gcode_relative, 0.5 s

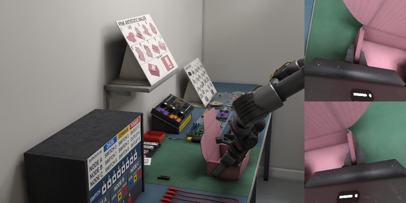R 563 -57 25, 57 2 -82, 4 -100 0, 9. L 550 152 25, 57 3 -82, 6 -100 0, 10. Base. Camera 56 1805 814, 42 -87 -27, -90 -43 -1

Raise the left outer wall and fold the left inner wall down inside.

T1 G91 G1 X0.0 Y0.0 Z0.0 A0.0 B0.0 C0.0 S6.4
T2 G91 G1 X0.2 Y0.4 Z0.6 A0.0 B0.2 C-0.4 S6.1
